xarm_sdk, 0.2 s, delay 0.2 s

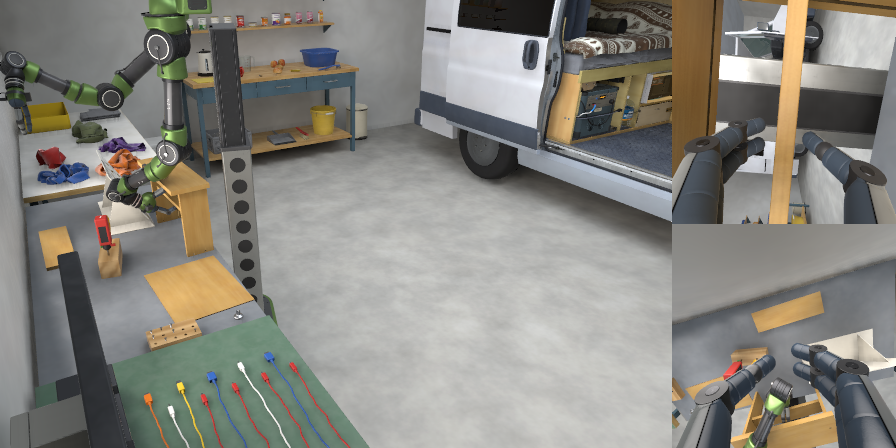R 644 59 511, 0 0 -100, 10 -99 0, 17, tips 0 -18 146, 12 16 147, -12 17 147. L 141 44 172, -99 -10 0, 0 0 -100, 40, tips 0 29 146, 12 -28 147, -12 -28 147. Base. Camera -49 2224 1045, -20 -88 -43, -97 22 -1
right.set_servo_cartesian([643.9, 58.7, 510.5, -179.9, -0.2, 5.7])
right.set_gripper_position(118)
right.move_thumb(0.0, -18.0, 145.6)
right.move_index(11.5, 16.4, 146.7)
right.move_middle(-11.5, 16.8, 146.6)
left.set_servo_cartesian([141.5, 43.9, 172.3, -89.8, 0.1, 96.0])
left.set_gripper_position(268)
left.move_thumb(0.0, 28.9, 145.6)
left.move_index(11.5, -28.2, 147.1)
left.move_middle(-11.5, -27.8, 146.7)
base.move(0.0, 0.0, 0.0)

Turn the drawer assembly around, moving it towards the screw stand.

right.set_servo_cartesian([644.2, 58.7, 510.3, -179.9, -0.2, 5.7])
right.set_gripper_position(119)
right.move_thumb(0.0, -18.5, 145.5)
right.move_index(11.5, 16.8, 146.8)
right.move_middle(-11.5, 17.1, 146.8)
left.set_servo_cartesian([139.7, 43.6, 173.2, -89.7, 0.1, 96.0])
left.set_gripper_position(201)
left.move_thumb(0.0, 23.9, 145.6)
left.move_index(11.5, -22.2, 147.1)
left.move_middle(-11.5, -22.8, 146.7)
